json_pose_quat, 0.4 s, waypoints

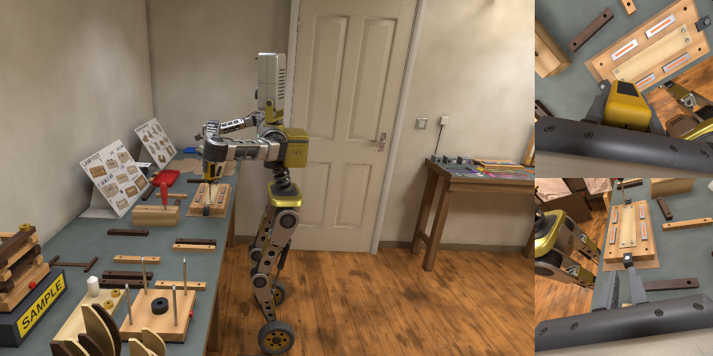R 340 -325 158, -7 83 -55, 100 9 0, 17. L 345 74 217, 10 -11 -99, -76 -66 0, 42. Base. Camera 228 1566 742, -10 -93 -35, -99 9 5
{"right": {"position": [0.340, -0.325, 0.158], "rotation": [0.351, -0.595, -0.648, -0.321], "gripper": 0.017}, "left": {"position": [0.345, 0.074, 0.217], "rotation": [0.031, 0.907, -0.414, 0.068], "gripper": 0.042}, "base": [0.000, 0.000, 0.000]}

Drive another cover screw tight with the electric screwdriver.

{"right": {"position": [0.339, -0.325, 0.158], "rotation": [0.352, -0.595, -0.646, -0.324]}, "left": {"position": [0.341, 0.074, 0.206], "rotation": [0.032, 0.906, -0.417, 0.067], "gripper": 0.031}}
